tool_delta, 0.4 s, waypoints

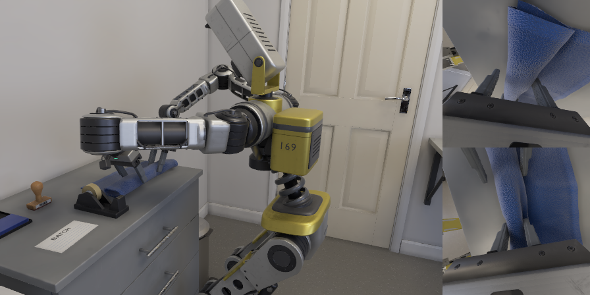R -234 405 1090, -22 91 -35, -89 -4 45, 30. L -282 404 990, 27 90 33, -89 10 45, 69. Base. Camera 437, 1 28 96, 100 -2 0

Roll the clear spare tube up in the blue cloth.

R502502497559501527491 L500497497442500526493 B500500500
